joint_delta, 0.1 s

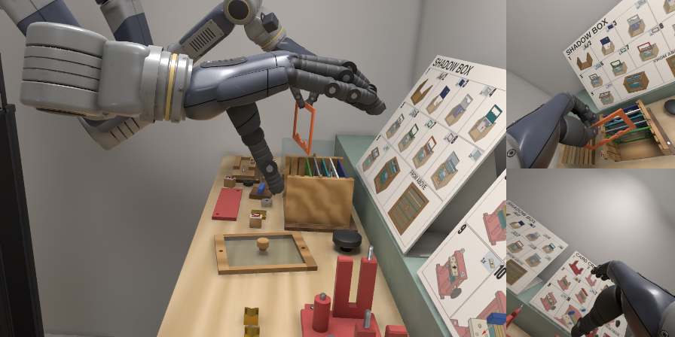R joints -4 34 73 96 48 -87 -75, 527 -404 293, 70 12 -71, 70 12 71, 96, tips 15 -12 123, 21 106 124, 4 106 125, -13 107 122, -28 104 102. L joints 1 28 -24 100 -15 -90 35, 546 124 243, 11 3 -99, -96 -26 -12, 0, tips 15 -39 124, 24 -52 126, 6 -53 125, -10 -43 56, -22 -42 51. Torso joints 721. Base. Camera 484 -836 406, -4 95 -31, 100 6 3

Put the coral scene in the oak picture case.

Rr500500500 L512472494504551557436500t502487495i498508497m499506497r500500500l501501500 B500500500
